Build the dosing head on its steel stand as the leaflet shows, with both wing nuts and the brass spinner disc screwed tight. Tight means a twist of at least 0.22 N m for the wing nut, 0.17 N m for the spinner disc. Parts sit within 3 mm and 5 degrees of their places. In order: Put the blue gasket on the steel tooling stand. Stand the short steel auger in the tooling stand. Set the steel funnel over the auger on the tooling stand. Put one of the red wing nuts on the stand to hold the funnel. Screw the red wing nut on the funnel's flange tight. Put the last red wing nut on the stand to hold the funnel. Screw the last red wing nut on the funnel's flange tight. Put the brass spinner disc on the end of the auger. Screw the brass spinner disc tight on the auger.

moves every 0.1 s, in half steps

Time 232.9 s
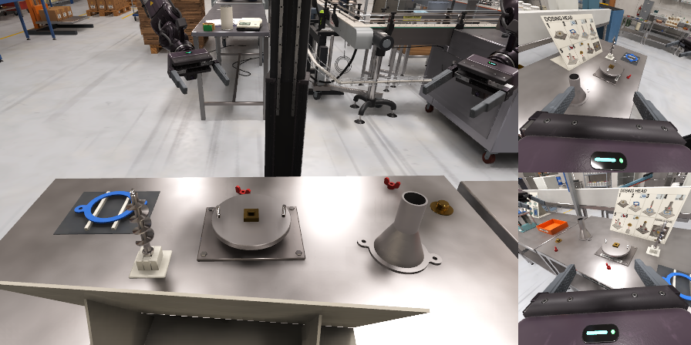C533 R466570465551538423417500445110e397490561 L598563421416540464458492590110e647478505

R499500501 L500498503
B504498501
L497498503 B514491502
R497500500 B527484504
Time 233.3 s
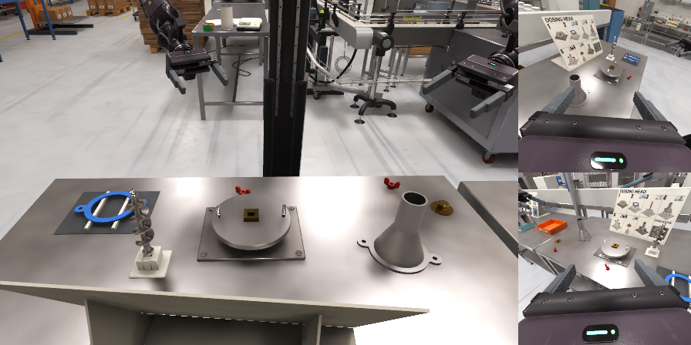C533 R464570462551538423417499445110e395490558 L596563419416539463457492590110e645478503

B536479506
B540476506
B538477505
B530483504
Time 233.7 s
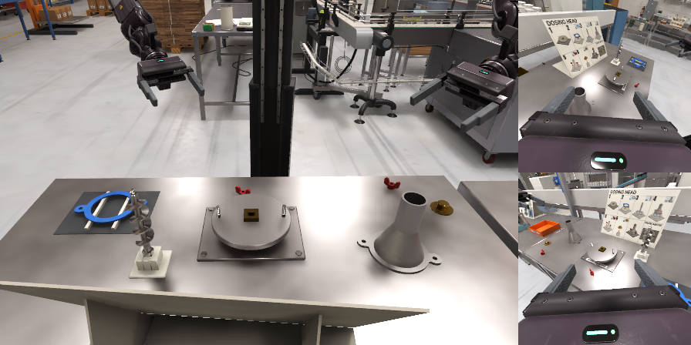C533 R450571444553538424418501443110e382490541 L583564403416540462456491589110e633478491

B517491503
hold
hold
hold
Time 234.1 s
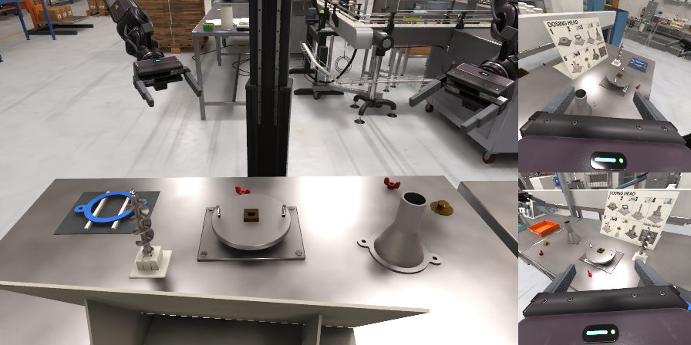C533 R451570444553538424418500443110e379489537 L584563403416539462455492589110e631477488

hold
hold
hold
hold
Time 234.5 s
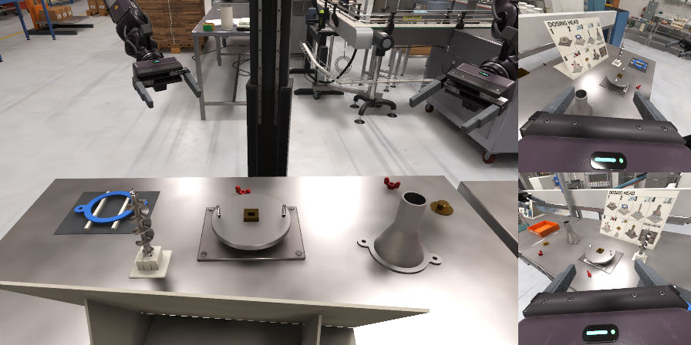C533 R450571442553538424418500443110e379490537 L583564402416540462455491589110e631478488

hold
hold
hold
R484512494501504501460
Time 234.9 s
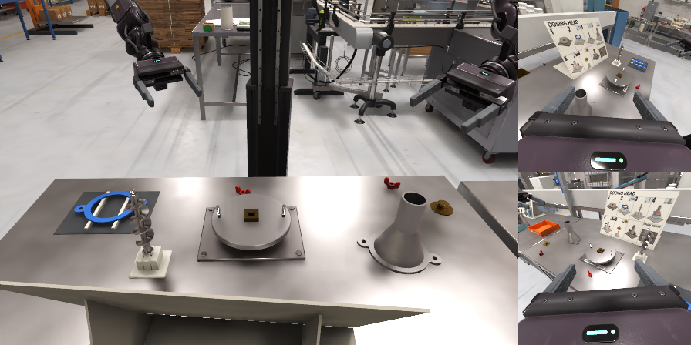C533 R450571443553538424418500443110e379490537 L584563403416540462455491589110e631478488

R465526484504508501460
R450538478509510502460
R435550473510514504500
R425558472512516505460
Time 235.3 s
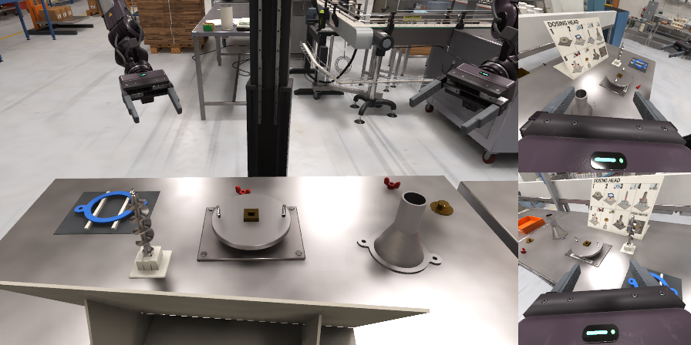C533 R438581437544544422413501451085e381493536 L583564402416540462455491589110e631478488

R422562472512518505460
R421562468512518505466
R421562468512518505500
R421562468513518507500
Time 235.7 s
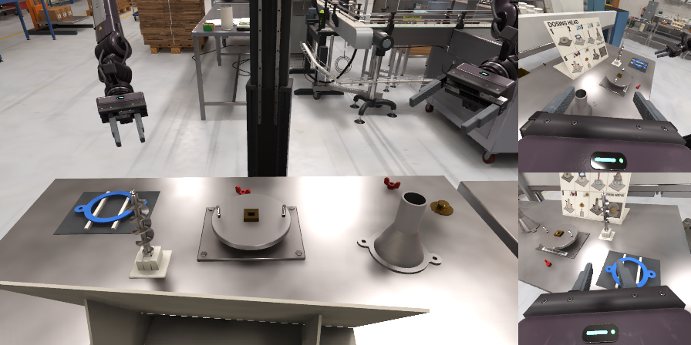C533 R420595429532553421407502463043e384501534 L583564402416540462455491589110e631478488

R421562471514518505500
R421562471513518504500
R422562469512518505500
R428556472512516505500
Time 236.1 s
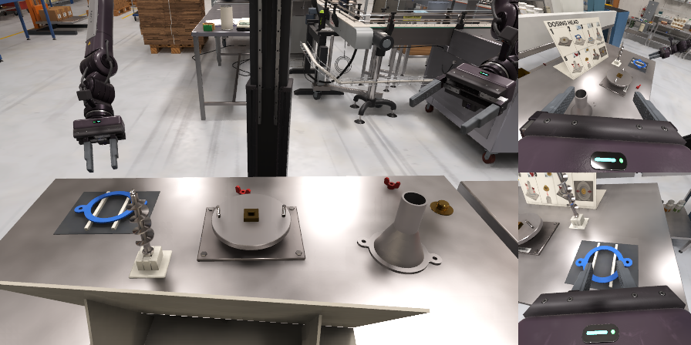C533 R403609422520561423403501476043e389509528 L583564402416540462455491589110e631478488

R437548477512514505500
R453536484509512505500
R468524490506508503500
R484512496
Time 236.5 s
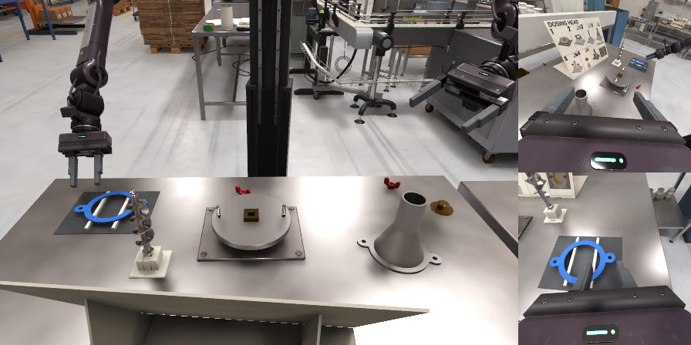C533 R394616418513566426401500484043e392514522 L583564402416540462455491589110e631478488

R494502500
hold
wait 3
R499498504
hold
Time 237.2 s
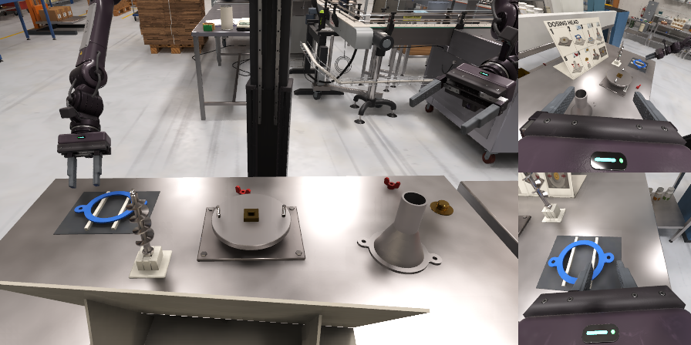C533 R394616418512566426401500484043e392514521 L583564402416540462455491589110e631478488

hold
hold
R499510486
R499524469
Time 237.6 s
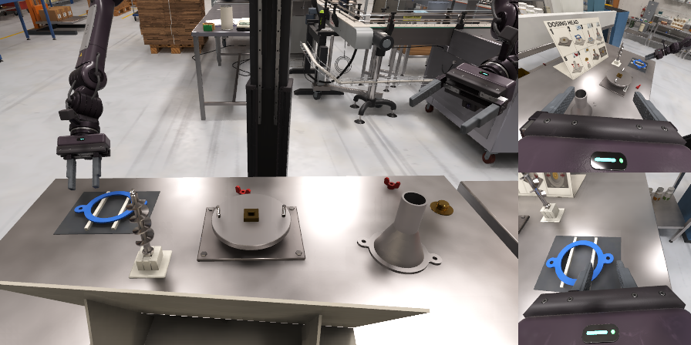C533 R393618416513566426401500484043e393515520 L583563402416540462455491589110e631478488

R503530459
R503532459499502501500
R504526469
R503516481
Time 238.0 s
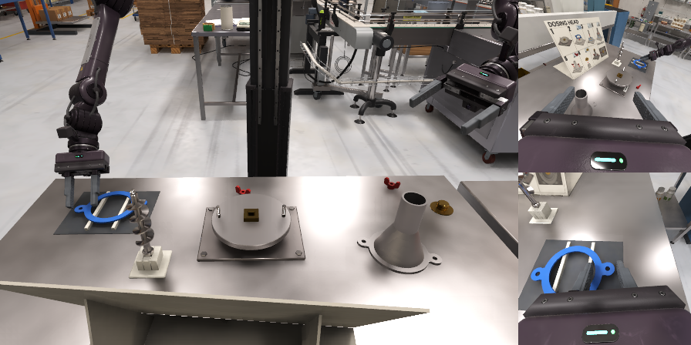C533 R394625408512565425401500484043e400521509 L583564402416540462455491589110e631478488

R500508494
R499502501
hold
hold
R499500501500500500460
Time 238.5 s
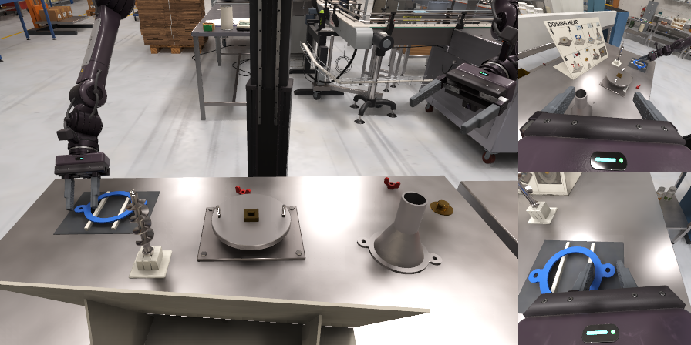C533 R394625407512565425401500484044e401522507 L583564402416540462455491589110e631478488

R499500501500500500460
R499500501500500500460
R497500503500500500460
R496500502500500500490
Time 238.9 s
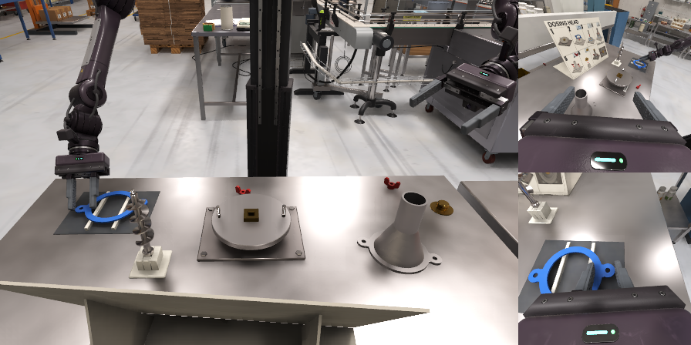C533 R395625407512565425401500484036e401522507 L584564402416540462455491589110e631478488

R496500502501500501490
R496496502500500503490
R499482501
R501464501
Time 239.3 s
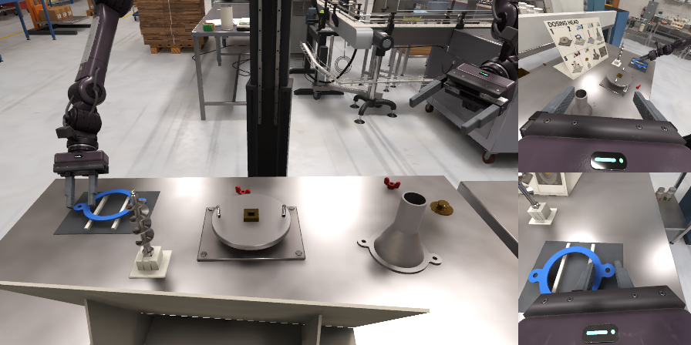C533 R394623407511566425401499484036e400521509 L583564402416540462455491589110e631478488

R500448503
R500442503
R501450501
R500464500
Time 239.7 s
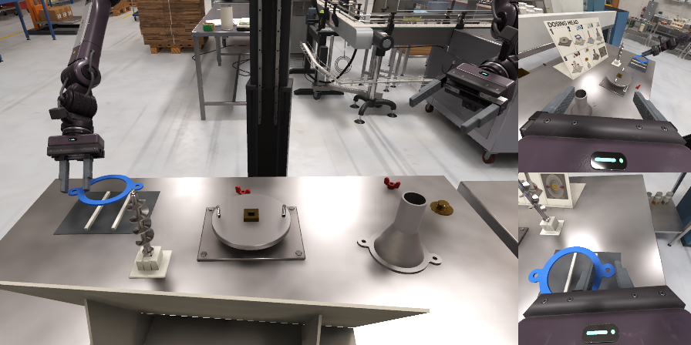C533 R394612407512566425401499484036e393515515 L583563402416540462455491589110e631478488

R499482501
hold
R500498503
hold
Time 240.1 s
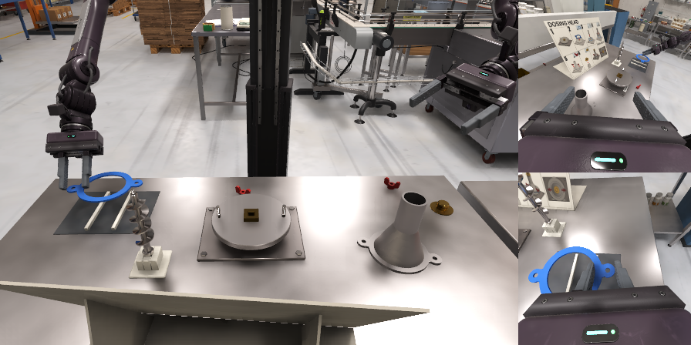C533 R394610407512566425401499484036e391514516 L583564402416540462455491589110e631478488

R501498501e507506501
R515492498499502499500
R535486494
R556478489500502500500
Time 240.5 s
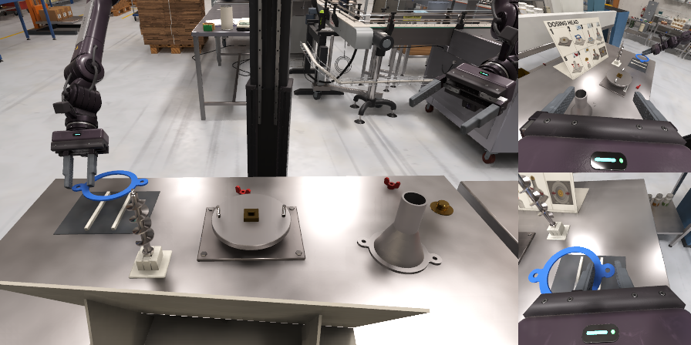C533 R400608406511565425401500485036e392515517 L583564402416540462455491589110e631478488

R572474487500504500500
R584470485500504500500
R591470483500504500500
R591472481500504500500
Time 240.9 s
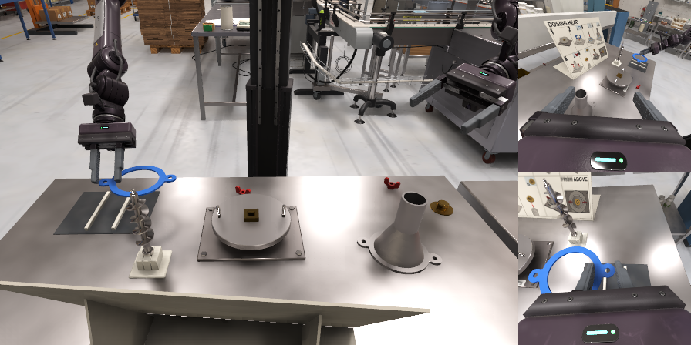C533 R419602402509566425401499488036e394517518 L583564402416540462455491589110e631478488

R593474482499504499500
R593476482499504499500
R593482482500504500500
R593486482500506500500e550538478
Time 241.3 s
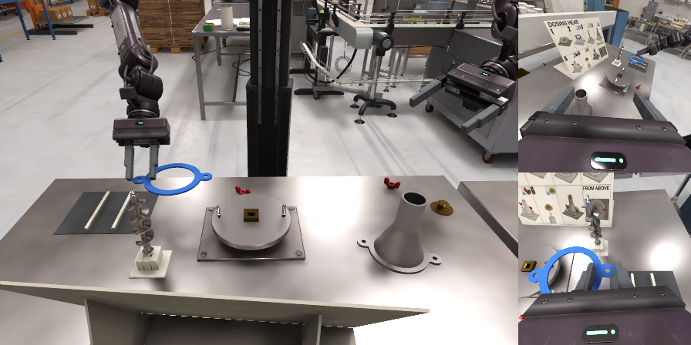C533 R440598397506565425400499492036e401523515 L583564402416540462455491589110e631478488

R594492483e557538476
R594500483500504500500
R593506482500506500500
R594510481
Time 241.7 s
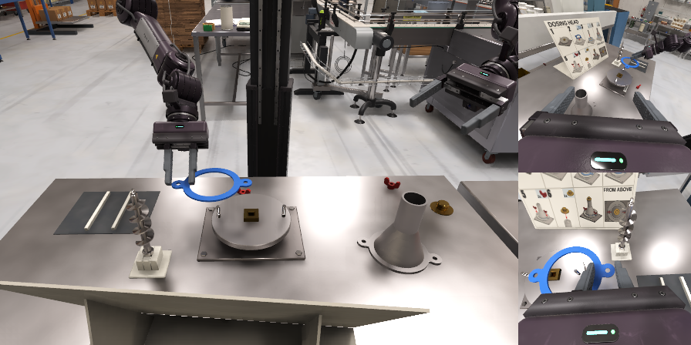C533 R461598393503566425400500495036e414530509 L584564402416540462455491589110e631478488

R593512482499504499500
R581518485499504499500
R566522490500504500500
R538526497
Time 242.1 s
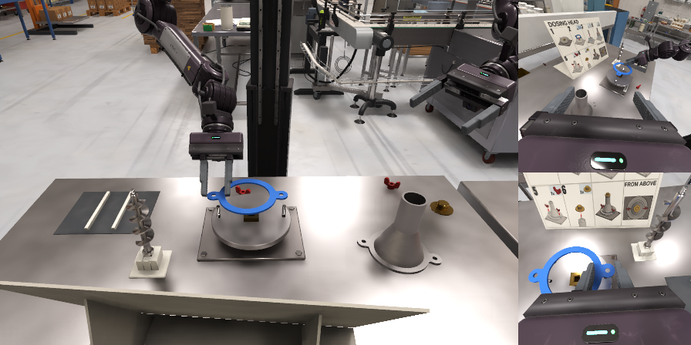C533 R478603390501565424400500498036e429534501 L584564402416540462455491589110e631478488

R513528501
R500518503
R499504501
hold
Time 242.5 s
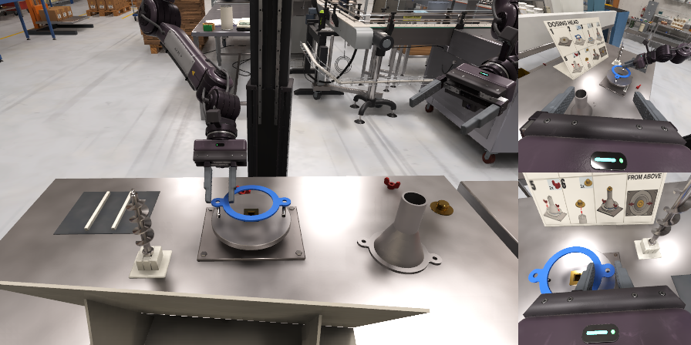C533 R479606389501565424400500498036e432535499 L583564402416540462455491589110e631478488

hold
R499508504
R499520504
R499528504500500500500
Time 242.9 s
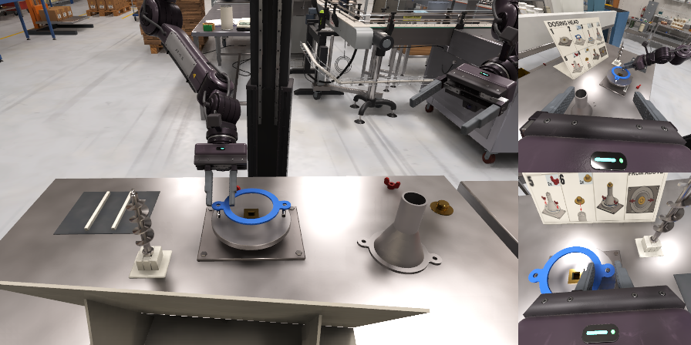C533 R479610390501565424400500498036e433535499 L584564402416540462455491589110e631478488

R497530503
R497528503
R500522503e521502495
R497512503
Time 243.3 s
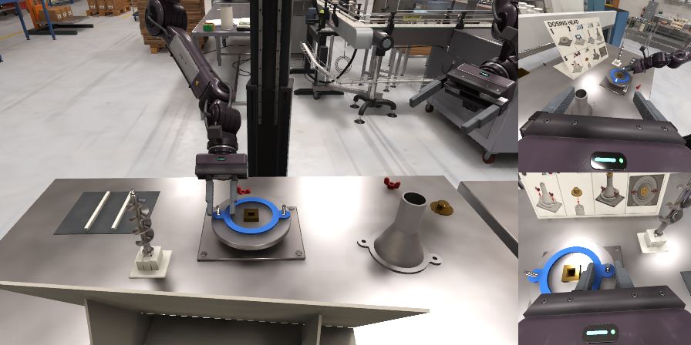C533 R479616390501566425400499498036e436535497 L583564402416540462455491589110e631478488

R499502504
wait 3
R499498501500500500514 L499496504500500500460
R499498501500500500511 L499496504500500500460
L499498504500500500460
hold
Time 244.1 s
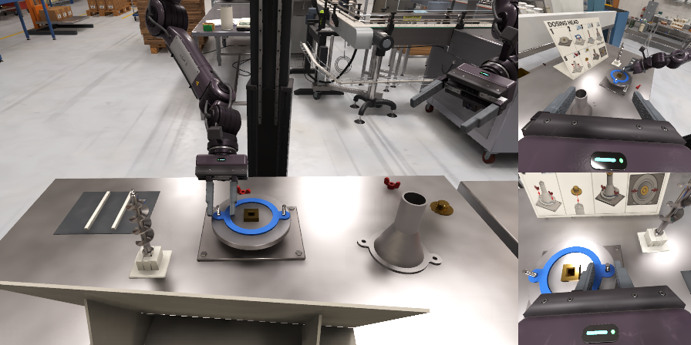C533 R479616390501566425400499498040e437535497 L584564402416540462455491589099e631478488

L497496503500500500467
L497496503
hold
hold
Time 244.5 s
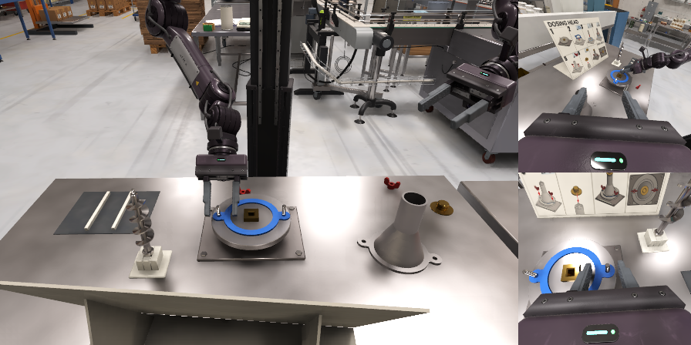C533 R479616390501566425400499498047e437535497 L583564402416540462455491589066e631478488

R499496504 L497500503499498499500
R498482509 L496508499500494497500
R495464514 L494518492503488494500
R485442513500498500500 L489530485504478490500
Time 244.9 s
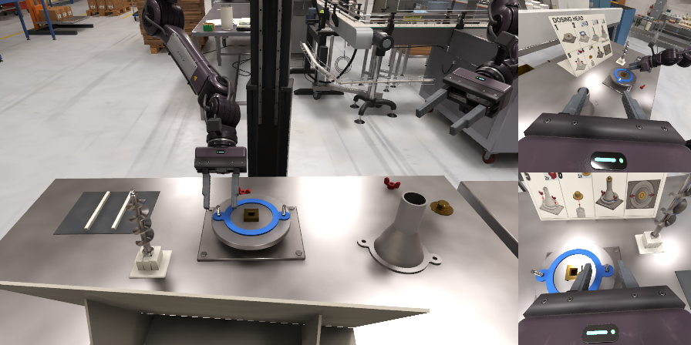C533 R478610392501566425400499498047e434535499 L583567400421543457449492586066e631479488

R471430508500494500500 L488540481507472487500
R452430494499490499500 L488548478508468486500
R436436481499486499500 L488550475506466484500
R430440473499484499500e441478508 L488552475506466484500
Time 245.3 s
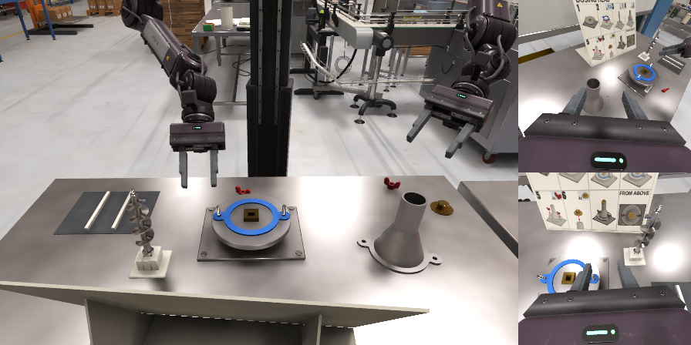C533 R467595389508565425401500489047e419532504 L580578394438553442429494570066e629485490

R427440470497486500500 L490552475506466484500
R427442470497486500500 L491548478507470487500
R428442472497484497500 L492542482505472488500
R432448476499484499500 L494530486504478490500
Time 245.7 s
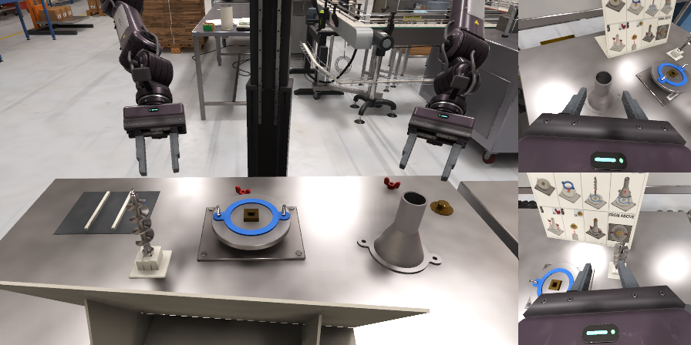C533 R451583382517564425402500478047e407526504 L578589389458561433415498552066e625496491

R443454480499488499500 L495518493504486493500
R457464485499492499500 L499508499501492496500
R470476491499494499500
R484488496500496500500 L499498504500500500500
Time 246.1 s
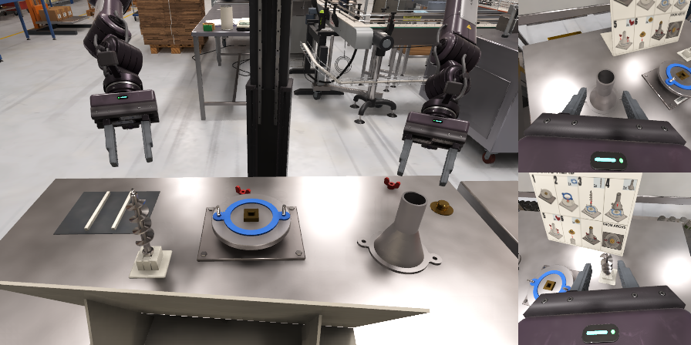C533 R443576379522563425404500472047e401521502 L578591388463563432412500548066e624499491

hold
hold
R499498501
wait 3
L499496501
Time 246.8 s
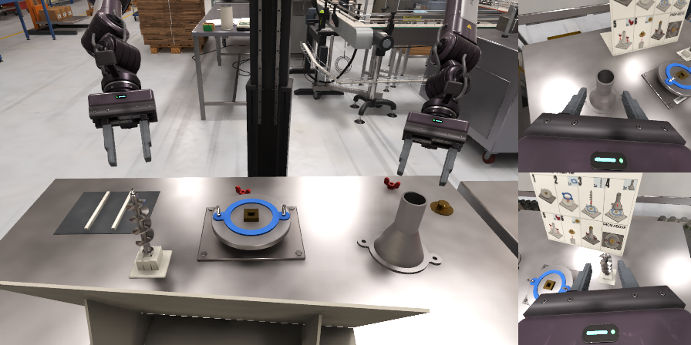C533 R443576379522563426404500472047e400520502 L578591388463563432412500548066e624498491

R497498503
hold
hold
hold
R502508491500500500487 L493510493
